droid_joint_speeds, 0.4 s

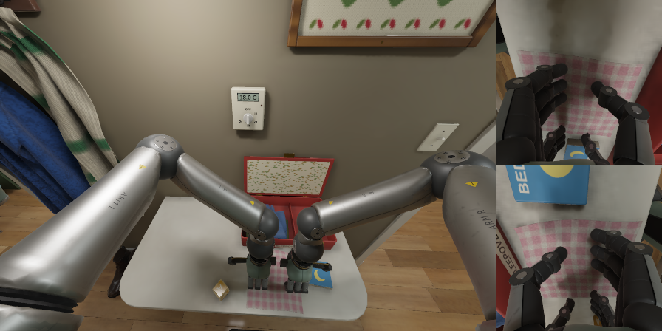R joints 94 29 -127 126 -58 -17 2, 348 -144 39, 0 0 -100, -100 0 0, 31, tips 0 -25 145, 23 24 147, 0 23 147, -23 23 146. L joints 93 0 -122 111 -59 -8 17, 351 -19 39, 0 0 -100, 100 0 0, 31, tips 0 25 145, 23 -24 147, 0 -24 147, -23 -24 147. Torso joints 779. Base. Camera 141 3 716, 77 4 -64, 5 -100 0

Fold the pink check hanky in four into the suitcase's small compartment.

[-0.03, -0.01, -0.01, -0.03, 0.01, -0.02, -0.02, 0.76, 0.000, 0.000, 0.000, 0.000, 0.000, 0.000, 0.000, 0.000, 0.000, 0.000, 0.000, 0.000, 0.00, -0.02, -0.04, -0.02, 0.04, 0.00, 0.00, 0.75, 0.000, 0.000, 0.000, 0.000, 0.000, 0.000, 0.000, 0.000, 0.000, 0.000, 0.000, 0.000, 0.001, 0.000, 0.000, 0.000]
